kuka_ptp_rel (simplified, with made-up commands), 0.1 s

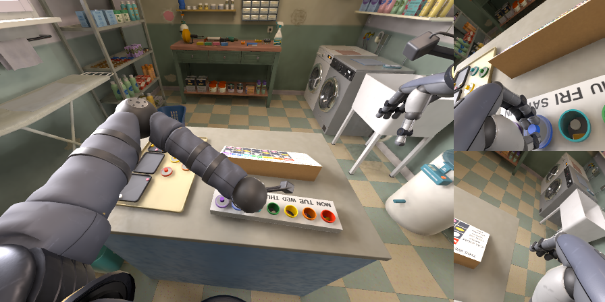R joints 93 45 -57 101 -112 100 -133, 568 -222 339, 0 0 -100, 100 0 0, 96, tips 15 -12 123, 21 106 124, 4 106 125, -13 107 122, -28 104 102. L joints 93 24 -111 127 55 -99 136, 427 91 60, 0 0 -100, -86 -51 0, 8, tips 15 -34 124, 24 -56 125, 6 -58 125, -10 -43 56, -22 -42 51. Torso joints 658. Base. Head 20 42. Camera 129 28 556, 70 25 -67, 34 -94 0

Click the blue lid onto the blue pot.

L: GRIP(7.9)
L: SET_thumb({thumb_x 0.0, thumb_y 3.0, thumb_z 0.0})
L: SET_index({index_x 0.0, index_y -2.1, index_z 0.1})
L: SET_middle({middle_x 0.0, middle_y -2.1, middle_z 0.2})
